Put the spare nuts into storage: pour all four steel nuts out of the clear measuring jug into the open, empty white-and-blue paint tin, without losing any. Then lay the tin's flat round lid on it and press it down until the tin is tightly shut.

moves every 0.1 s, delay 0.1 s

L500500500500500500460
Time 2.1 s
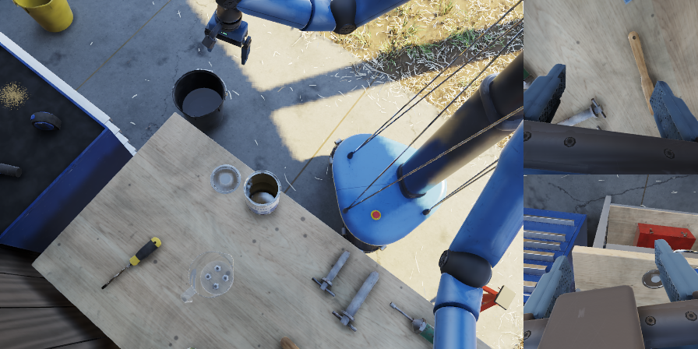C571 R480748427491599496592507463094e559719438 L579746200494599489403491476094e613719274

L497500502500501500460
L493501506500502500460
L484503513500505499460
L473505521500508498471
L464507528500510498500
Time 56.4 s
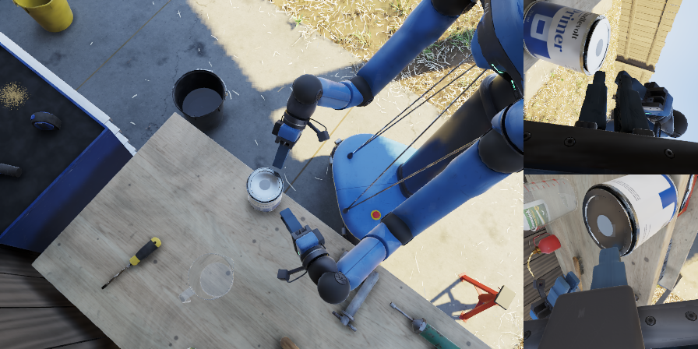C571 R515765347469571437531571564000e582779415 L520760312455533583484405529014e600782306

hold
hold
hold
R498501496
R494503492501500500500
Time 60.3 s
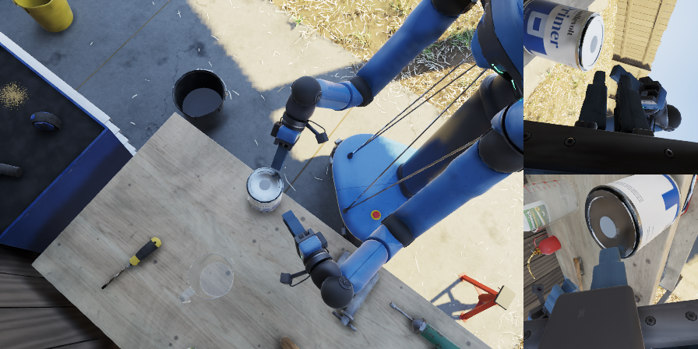C571 R515765347469571437531571564000e581779415 L521758311454531583485405527014e601782305

R501500499
hold
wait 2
R500500501
R500501501
hold
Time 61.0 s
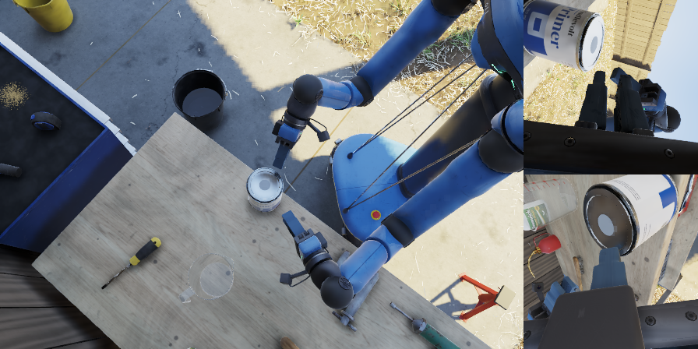C571 R515765347469571437531571564000e582780415 L521758311454531583485405527014e601782305

R500500500
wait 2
R502498503500500500540 L500498499500500500540
R504495508500500500540 L499496498500499500540
R507490515500500500540 L497493496501497501540
R510486520500500500540 L496490494501495501540
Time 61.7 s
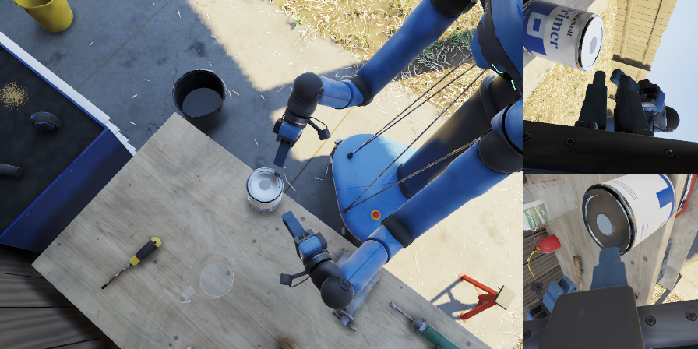C571 R516765349469571437531571564000e582780416 L520758310454531583485405527014e600782305

R512485523500500500540 L496488493501495501540
R512486522500500500540 L496489493501495501540
R508490516 L497492495501496501540
R505494509 L498495497501498501532
R502497504
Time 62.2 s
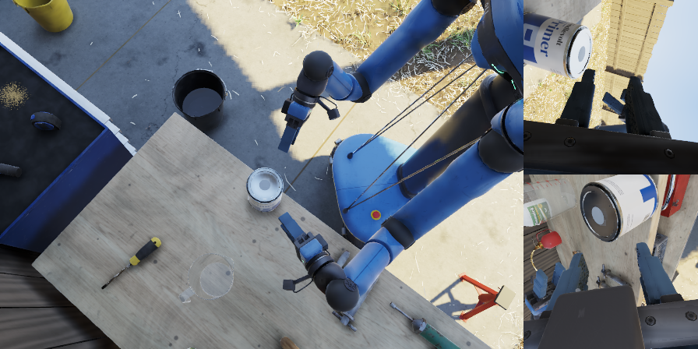C571 R521757360468571437531571563060e581781419 L518753307446528579484404524042e600781303

hold
L500500500
hold
hold
hold
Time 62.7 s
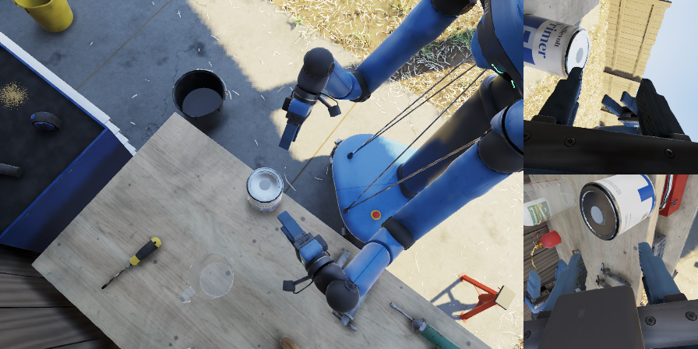C571 R522757361469571437531571563060e581780420 L518752307446528579485404523060e600781303

hold
hold
hold
hold
hold
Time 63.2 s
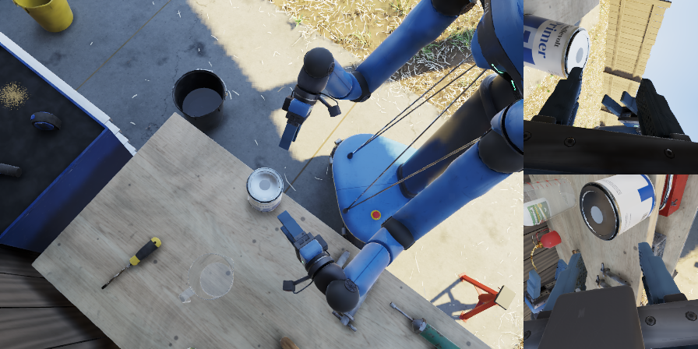C571 R522757361469571437531571564060e581780420 L518752307446528579485404523060e600781303

done
